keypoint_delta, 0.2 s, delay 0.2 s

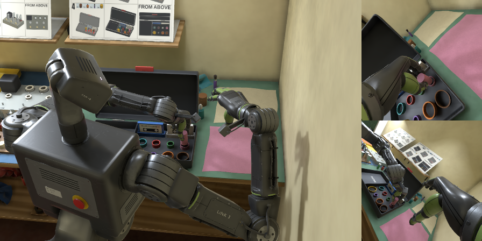R 86 842 1057, -25 83 49, -38 -55 74, 96, tips 15 -12 123, 21 106 124, 4 106 125, -13 107 122, -28 104 102. L -31 1064 1220, 3 100 1, -34 2 -94, 19, tips 15 -30 124, 21 -65 125, 4 -64 125, -12 -60 122, -28 -62 109. Base. Camera 1953, -2 63 77, 100 4 0

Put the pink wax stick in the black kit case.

R500500500500500500500500500 L502502498504500518493500489t501482494i499511496m500506497r500501500l500500500 B500500500
